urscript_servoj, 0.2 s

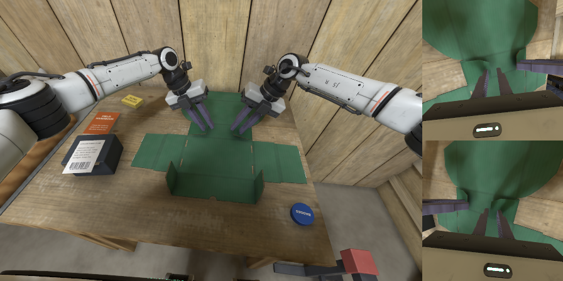R joints 81 24 -86 62 -78 69 -142, 590 -64 37, 2 43 -90, -5 -90 -43, 25. L joints 82 18 -88 53 107 -72 27, 597 48 36, -3 -44 -90, -5 -90 44, 25. Torso joints 318. Base. Camera 147 5 483, 65 4 -76, 6 -100 0
servoj([1.4068, 0.4115, -1.5088, 1.0893, -1.3554, 1.2100, -2.4799]) # right
rq_move(205) # right
servoj([1.4259, 0.3075, -1.5392, 0.9180, 1.8698, -1.2534, 0.4744]) # left
rq_move(205) # left
set_torso([0.318])
set_base([0.000, 0.000, 0.0000])

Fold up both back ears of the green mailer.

servoj([1.5204, 0.3819, -1.5373, 1.0867, -1.3775, 1.3435, -2.4101]) # right
rq_move(126) # right
servoj([1.4714, 0.3056, -1.5492, 0.9367, 1.8474, -1.2945, 0.5162]) # left
rq_move(174) # left
set_base([0.000, 0.000, 0.0005])
